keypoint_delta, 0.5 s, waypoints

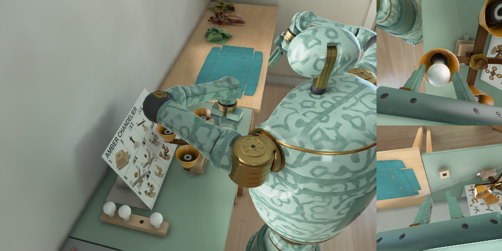R 346 721 1249, -47 88 7, -14 0 -99, 31. L 120 839 920, -1 100 0, -89 -1 45, 58. Base. Camera 1047, -2 66 76, 100 3 0

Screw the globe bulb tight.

R500500500 L500500500545500468454500529 B500500500
